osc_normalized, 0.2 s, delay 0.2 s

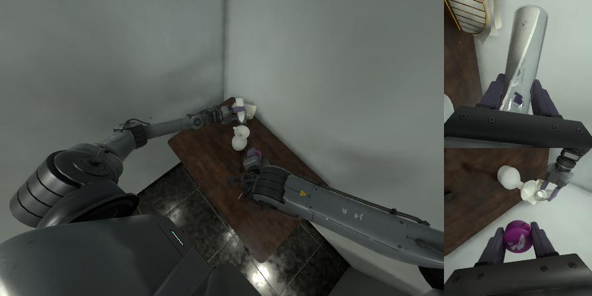R 425 72 1129, 62 36 -70, 11 84 53, 47. L 632 304 983, 87 -47 -17, 21 3 98, 49. Base. Camera 200 39 1698, 26 25 -93, 70 -72 0

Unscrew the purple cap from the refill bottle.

[0.000, 0.000, 0.000, 0.000, 0.000, 0.000, 0.21, -0.004, -0.001, 0.007, 0.026, -0.025, 0.000, 0.17, 0.000, 0.000, 0.000]
